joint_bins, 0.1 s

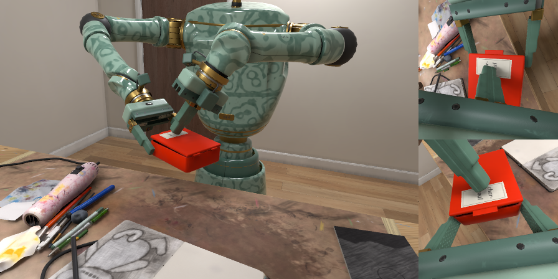R joints 108 32 -119 92 128 -8 147, 628 -27 104, 39 75 -54, 88 -47 0, 97. L joints 103 19 -90 73 119 -69 117, 641 -2 148, 16 -51 -85, -70 54 -46, 0. Torso joints 212. Camera 1214 240 349, -90 -26 -34, -29 96 4

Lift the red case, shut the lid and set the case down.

128 128 128 128 128 128 128 202 128 128 128 128 128 128 128 0 128
